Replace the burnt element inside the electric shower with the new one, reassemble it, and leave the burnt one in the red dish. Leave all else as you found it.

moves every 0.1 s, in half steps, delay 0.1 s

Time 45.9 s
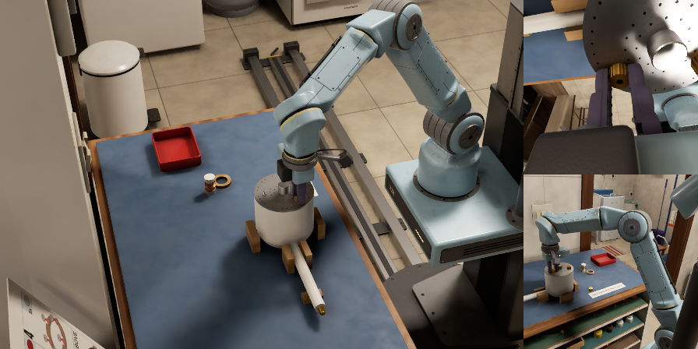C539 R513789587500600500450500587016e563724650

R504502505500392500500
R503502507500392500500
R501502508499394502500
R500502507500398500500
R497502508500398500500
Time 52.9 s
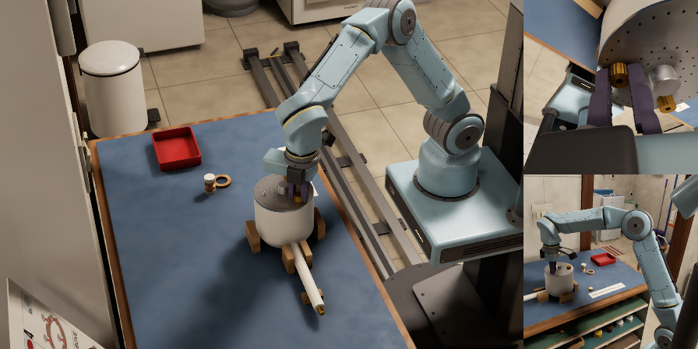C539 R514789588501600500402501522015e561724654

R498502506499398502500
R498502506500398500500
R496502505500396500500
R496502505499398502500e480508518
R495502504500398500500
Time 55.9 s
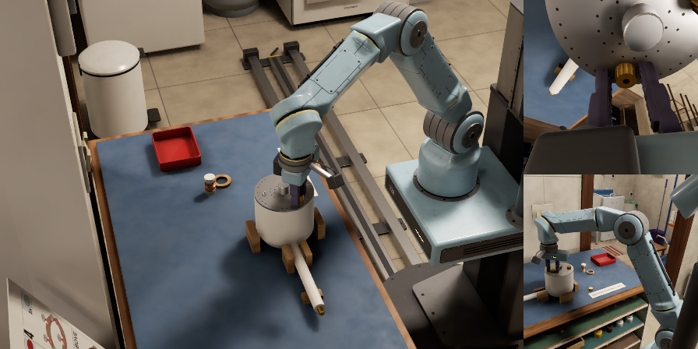C539 R510789586500600500558500582026e566724644

R493498510500608500500e508498496
R495500511500608500500
R499500512500606500500
R506500509500604500474
R507500507500576500500
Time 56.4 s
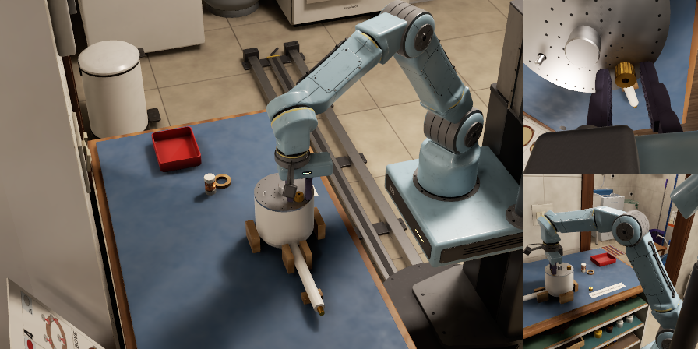C539 R510789589500600500600500495026e570723643

R502500504500534500500
hold
hold
hold
hold
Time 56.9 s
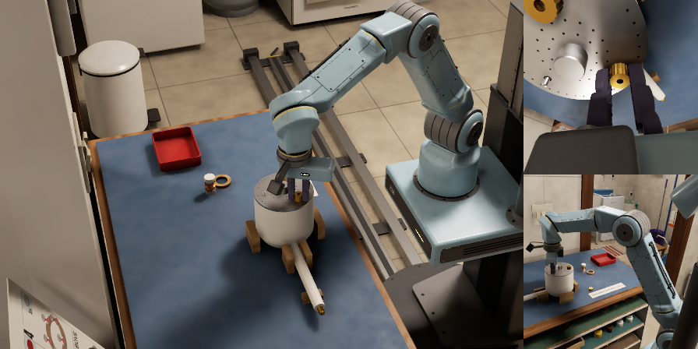C539 R510789589500600500598500479016e571723642

hold
R500500497500454500500
R500500493500410500500
R500500493500394500500
R502500494500394500500
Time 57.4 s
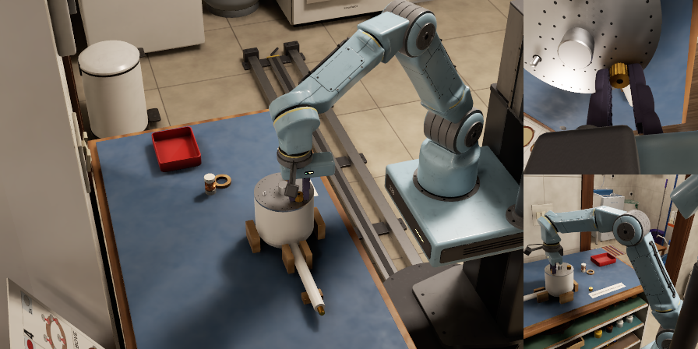C539 R511789588500600500595500532016e569723644

R502500494500392500500
R504500495500392500500
R505500496500394500500
R507500497500394500500
R506500499502392501500
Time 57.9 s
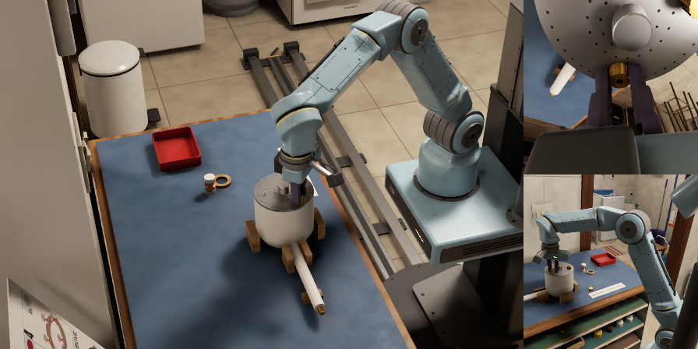C539 R512789587501600500522500598016e566724647

R504500501500394503500
R506500502499394502500e486500519
R505500504500394500500
R505500504500392500500
R504502505500392500500
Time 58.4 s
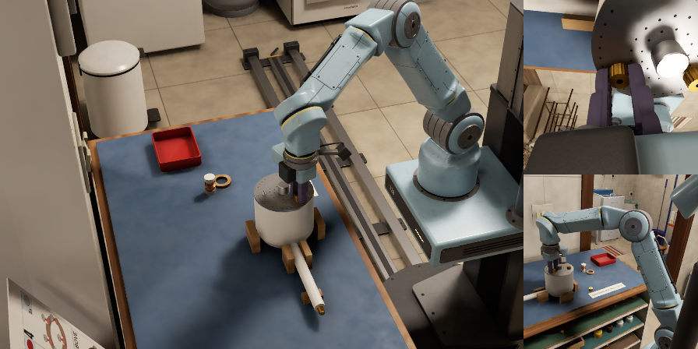C539 R514789587500600500430500571016e563724652

R503502507500392500500
R501502506502392501500
R500502507502394501500
R498502506500396500500
R497502508500400500500
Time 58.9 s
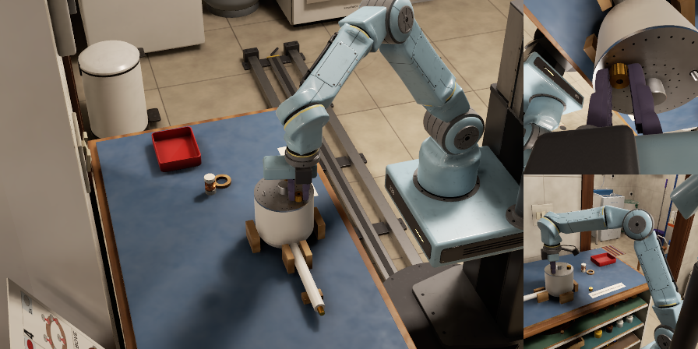C539 R514789589500600500402500479016e560724656

R495502506500398500500e480506520
R494502505500396500500e478510521
R494502505500398500500e478510516
R493502503500400500500
R492502501500398500500
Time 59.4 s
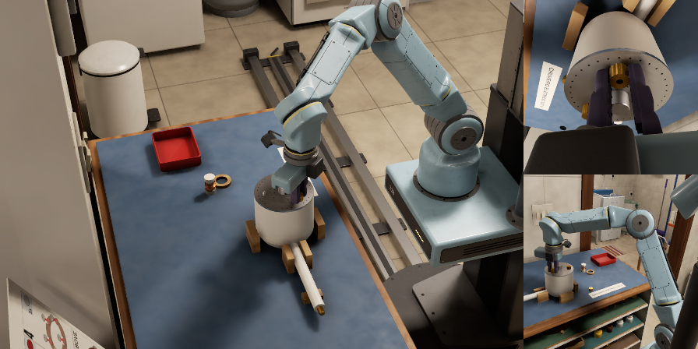C539 R513789590500600500461500408016e554726660

R493502500500416500510
R496502499500458500500
hold
hold
R503500500500520500500
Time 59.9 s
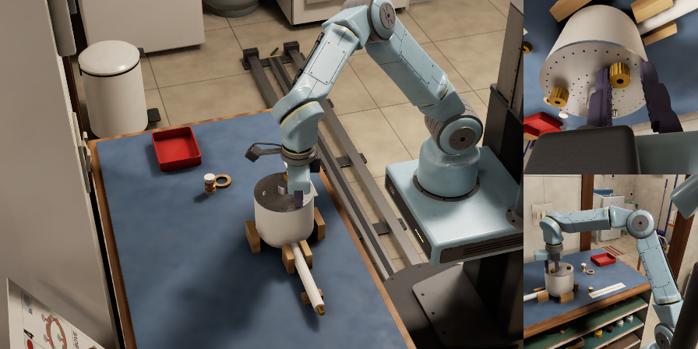C539 R512789591500600500499500400026e552728661

R508500503500560500500
R511500505500590500500
R512500501500600500500
R508500496499602502500
R509500491499602502500
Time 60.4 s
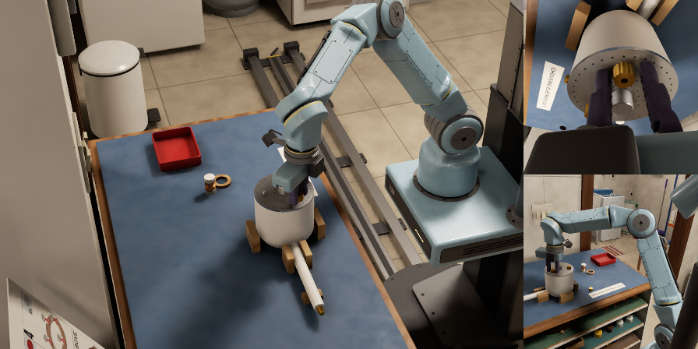C539 R514789591500600500429500430026e558724659

R507500490500602500500
R503500490500602500500
R501500488500600500500e508500486
R501498488500602500500
R497500490500604500500
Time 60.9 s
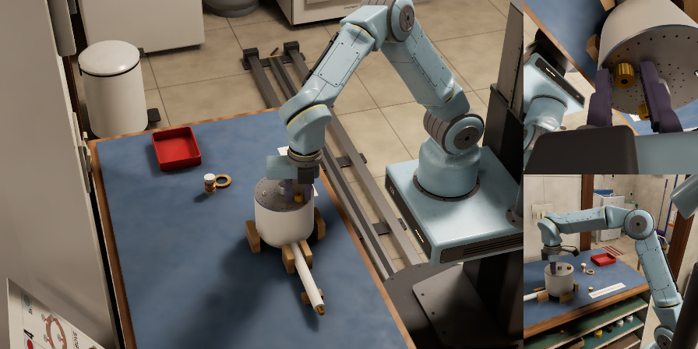C539 R515789588500600500402500518026e561724654

R495500489500606500500
R493500490500606500500
R491500491500604500500
R491500496500606500500
R490500497500606500500
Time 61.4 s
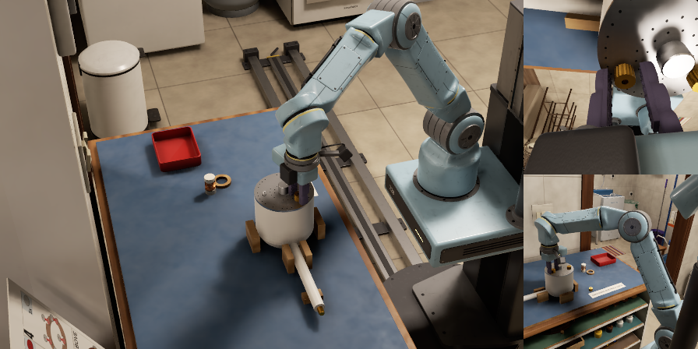C539 R514789586500600500463500593026e564724649

R490500497500606500500
R488500499500606500500
R489500502500604500500
R488500506500606500500
R490500507499608502500
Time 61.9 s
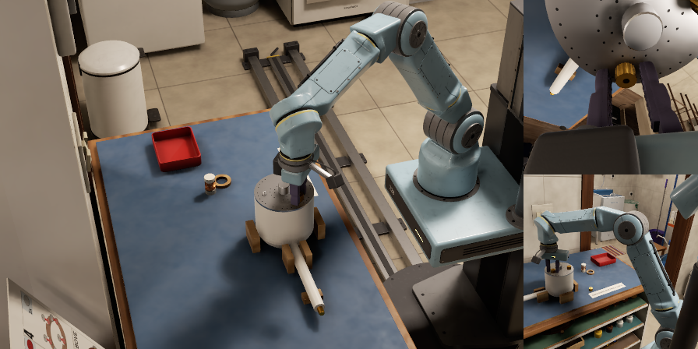C539 R510789586500600501558499582026e566724644

R491500509499608502500
R496500509498606499500
R496500512498608499500e508496499
R499500512500606500500
R501500513500606500500
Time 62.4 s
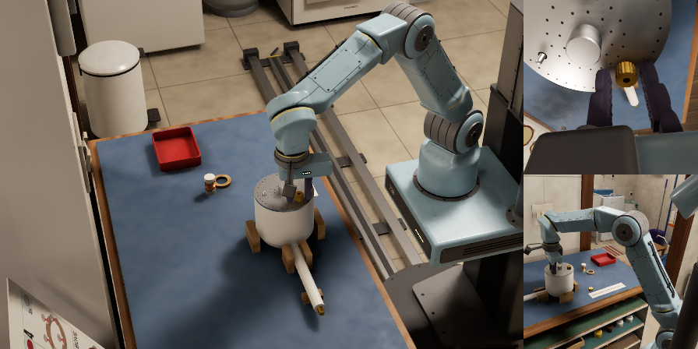C539 R509789589500600500600500494026e569724643

R507500507500604500500
R511500505500602500474
R509500501500576500500
R504500501500534500500
hold
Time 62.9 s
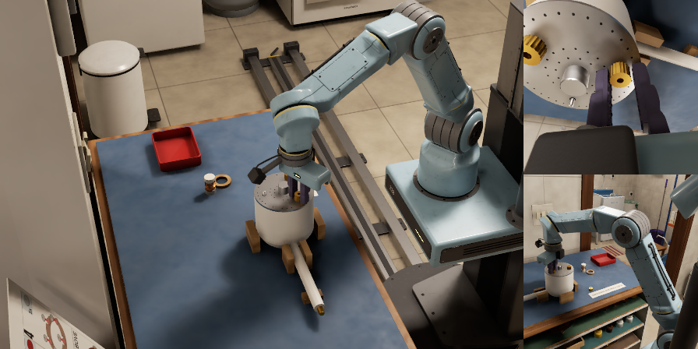C539 R511789590500600500570500428016e574723640

hold
hold
R499500502
hold
hold
R498500499500456500500
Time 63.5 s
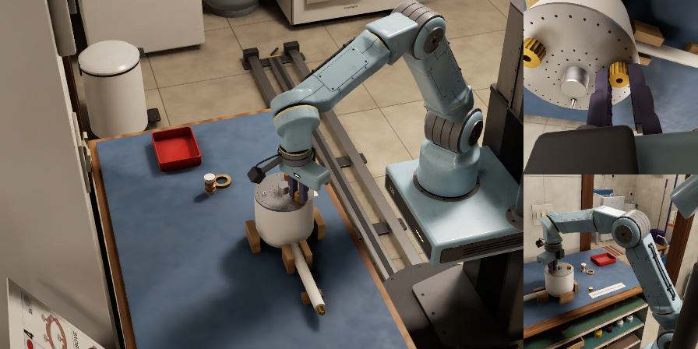C539 R511789590500600500570500428016e574723641

R496500495500412500500
R497500493500396500500
R497500493500398500500
R497500493500394500500
R500500493500390500500
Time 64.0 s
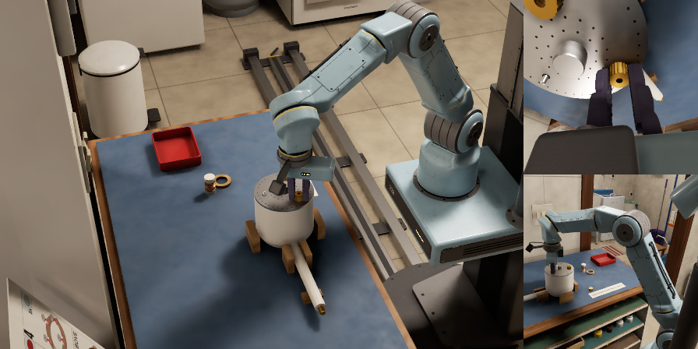C539 R511789588500600500600500502015e570723643

R502500494500392500500
R502500494500390500500
R504500495499390502500
R505500496499390502500
R504500498500390503500e484502518
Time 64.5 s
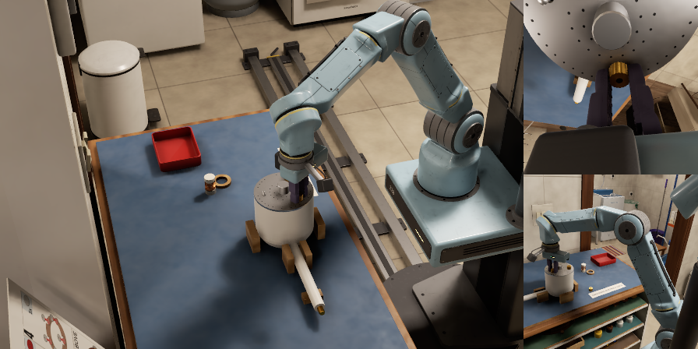C539 R512789587501600500550500587015e566724646

R504502498500390503500
R504500501500392500500
R504502501500394500500
R503502502499396502500
R505502504499394502500
